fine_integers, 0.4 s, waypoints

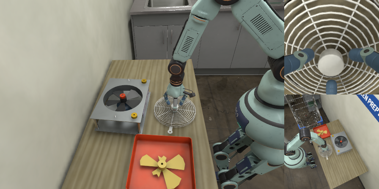R 391 -70 848, 0 1 -100, 89 46 0, 58, tips 0 -37 147, 32 18 146, -32 18 146. Base. Camera 449 660 1563, 11 -75 -65, -99 -9 -7
39129,-7016,84771,-16347,-26772,-52,5757,0,-3669,14664,3159,1838,14640,-3222,1842,14649,0,0,0

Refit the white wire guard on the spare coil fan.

39173,-7036,84172,-16515,-26687,-60,5808,0,-3720,14662,3213,1868,14618,-3173,1830,14660,9,-2,0
